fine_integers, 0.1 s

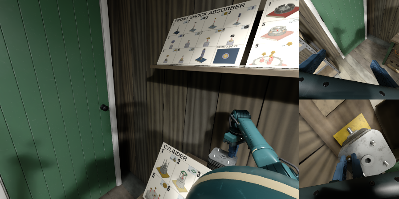R 133 -774 230, 0 0 -100, 46 89 0, 13. L 418 265 499, 68 -51 -53, -73 -55 -41, 110. Base. Head -50 17. Camera 89 -71 693, 62 -73 -29, -76 -64 0
13339,-77403,23042,-7383,-30501,55,1309,41820,26492,49862,22596,-14598,14959,11000,0,0,0,-8710,2954

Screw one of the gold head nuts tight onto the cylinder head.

13339,-77404,23042,-7515,-30468,57,2309,41801,26521,49872,22595,-14597,14959,11000,4,6,1,-8715,2958
